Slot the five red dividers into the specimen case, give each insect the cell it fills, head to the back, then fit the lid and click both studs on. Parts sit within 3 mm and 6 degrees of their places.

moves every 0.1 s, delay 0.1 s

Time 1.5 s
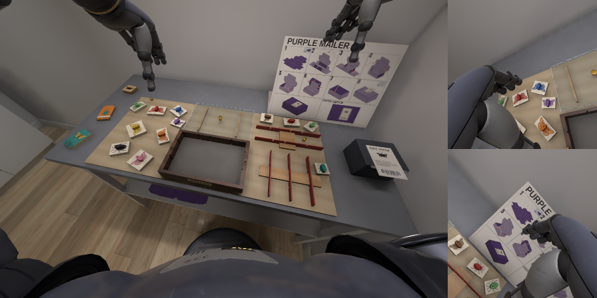C554 R570537357500600500492500600096t515488623i521606624m504606625r487607622l472604602e616498265 L460544338500600500508500400096t515512623i521394624m504394625r487393622l472396602e389520287

hold
B500500502
B500500507
B500500514
B500500521
B500500527
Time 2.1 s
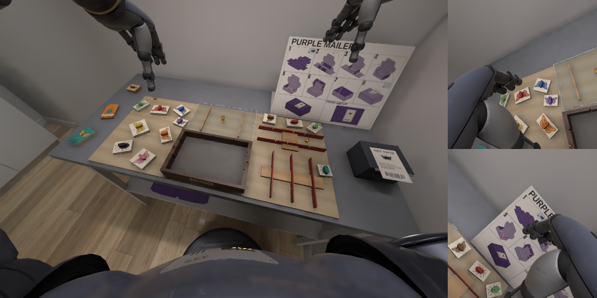C554 R570537357500600500492500600096t515488623i521606624m504606625r487607622l472604602e616498264 L460544338500600500508500400096t515512623i521394624m504394625r487393622l472396602e389520288

R499500500 L499500500 B500500534
R499500500 B500500540
L499500499 B500500546
B500500551
R499499500 B500500557
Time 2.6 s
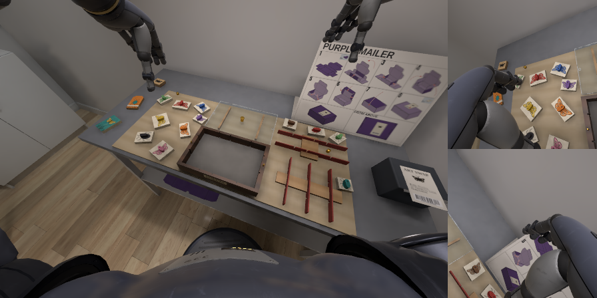C554 R570537357500600500492500600096t515488623i521606624m504606625r487607622l472604602e617498263 L460544337500600500508500400096t515512623i521394624m504394625r487393622l472396602e390520289

L499500500 B500500561
R499500500 B500500566
R499500500 B500500570
B500500574
B500500576
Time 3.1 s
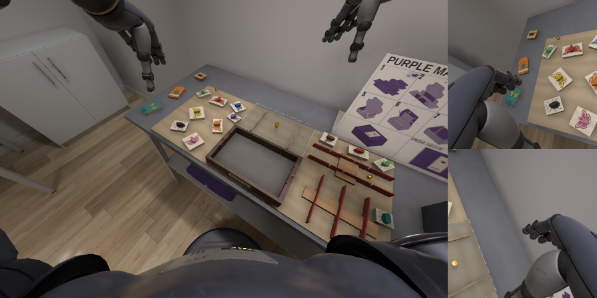C554 R570537357500600500492500600096t515488623i521606624m504606625r487607622l472604602e617498262 L460544337500600500508500400096t515512623i521394624m504394625r487393622l472396602e390520290

B500500579
B500500581
B500500583
R499500500 L499500499 B500500584
B500500584
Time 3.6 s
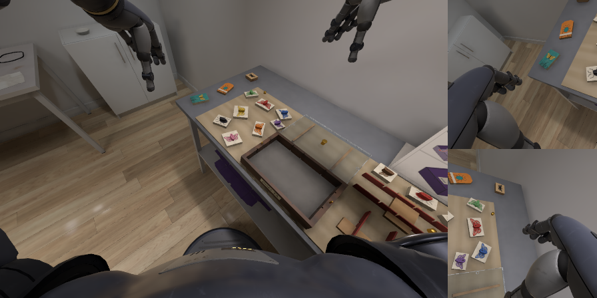C554 R570537357500600500492500600096t515488623i521606624m504606625r487607622l472604602e617498262 L460544337500600500508500400096t515512623i521394624m504394625r487393622l472396602e391520290

B500500584
B500500584
B500500583
B500500580
B500500577
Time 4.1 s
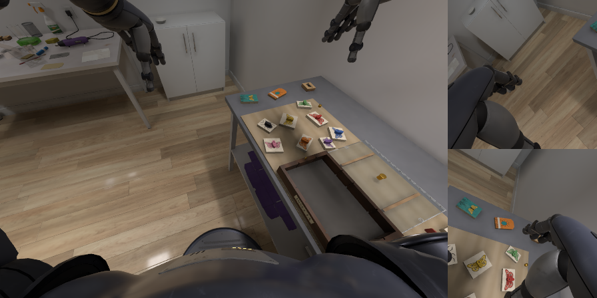C554 R570537357500600500492500600096t515488623i521606624m504606625r487607622l472604602e617498262 L459544337500600500508500400096t515512623i521394624m504394625r487393622l472396602e390520290

B500500575
B500500572
B500500568
R501499499 L501499500 B500500563
B500500558
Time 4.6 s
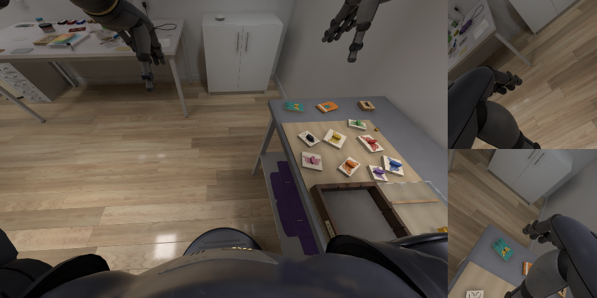C554 R570537357500600500492500600096t515488623i521606624m504606625r487607622l472604602e617498263 L459544337500600500508500400096t515512623i521394624m504394625r487393622l472396602e390520289

B500500553
B500500548
B500500542
B500500536
L501500500 B500500529
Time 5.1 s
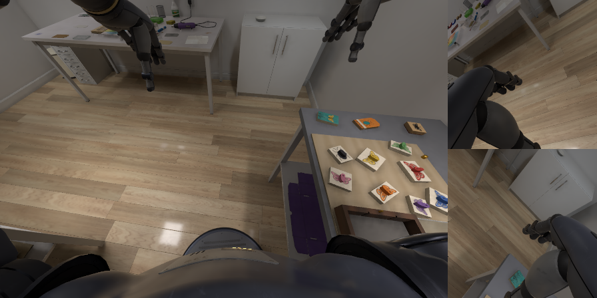C554 R570537357500600500492500600096t515488623i521606624m504606625r487607622l472604602e617498264 L460544337500600500508500400096t515512623i521394624m504394625r487393622l472396602e390520288

R501500499 B500500523
B500500516
R502500499 L501500500 B500500510
B502500503
B510500500
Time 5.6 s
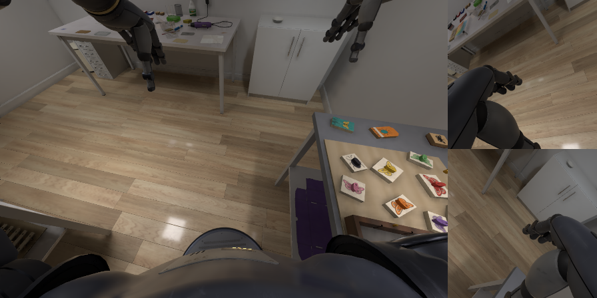C554 R570537357500600500492500600096t515488623i521606624m504606625r487607622l472604602e616498265 L460544338500600500508500400096t515512623i521394624m504394625r487393622l472396602e389520287

B523500499
B537500500
B549500500
B556500500
B559500499
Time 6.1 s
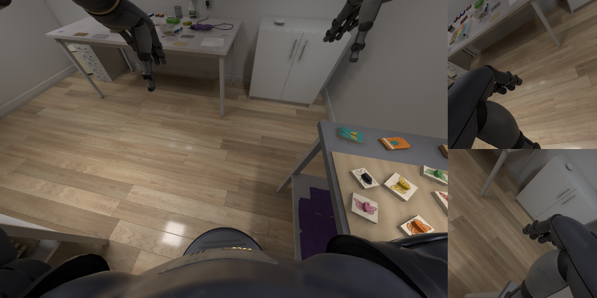C554 R570537357500600500492500600096t515488623i521606624m504606625r487607622l472604602e617498262 L460544338500600500508500400096t515512623i521394624m504394625r487393622l472396602e389520284

B557500500
B551500500
B542500500
B531500500
B516500500
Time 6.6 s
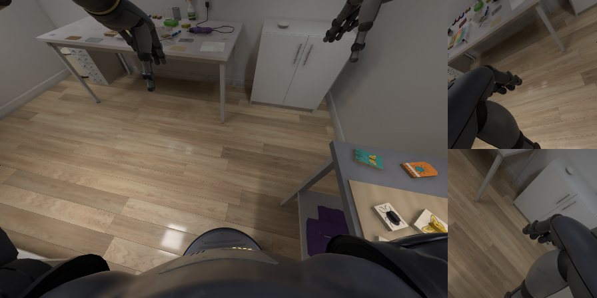C555 R570537357500600500492500600096t515488623i521606624m504606625r487607622l472604602e616498262 L460544337500600500508500400096t515512623i521394624m504394625r487393622l472396602e389520284

B504500498
B499500494
B499500488
B500500482
B500500476
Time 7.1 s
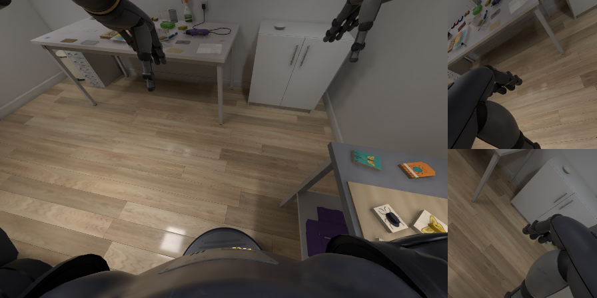C554 R570537357500600500492500600096t515488623i521606624m504606625r487607622l472604602e616498266 L460544338500600500508500400096t515512623i521394624m504394625r487393622l472396602e388520286

R501501501 L501500501 B500500470
B500500464
R501499498 B500500459
L501500500 B500500454
B500500449
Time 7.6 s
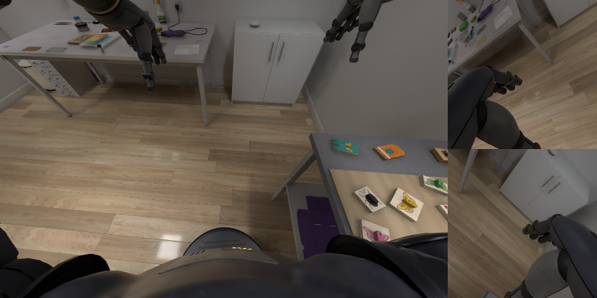C554 R571537357500600500492500600096t515488623i521606624m504606625r487607622l472604602e616498267 L460544338500600500508500400096t515512623i521394624m504394625r487393622l472396602e388520285

R501500500 B500500444
B500500440
B500500436
B500500432
L500500500 B500500429
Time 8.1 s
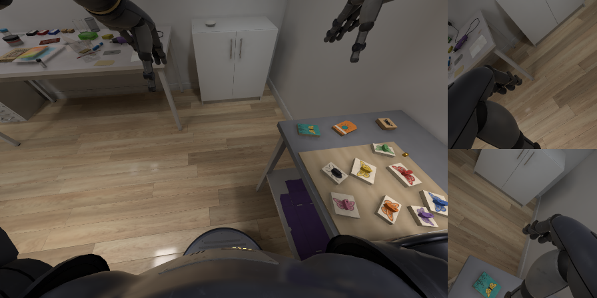C554 R571537357500600500492500600096t515488623i521606624m504606625r487607622l472604602e615498268 L460544338500600500508500400096t515512623i521394624m504394625r487393622l472396602e387520284

B500500426
L501500500 B500500423
R501500499 B500500420
B500500418
B500500417
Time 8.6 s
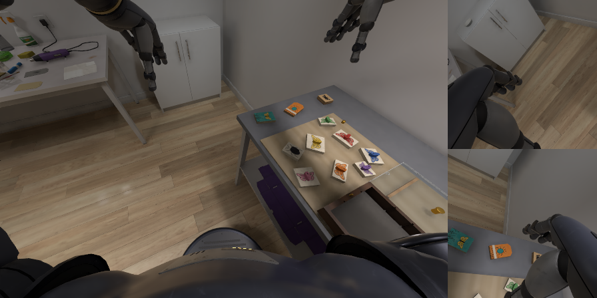C554 R571537357500600500492500600096t515488623i521606624m504606625r487607622l472604602e615498268 L460544338500600500508500400096t515512623i521394624m504394625r487393622l472396602e387520283

B500500416
B500500415
B500500414
B500500415
B500500416
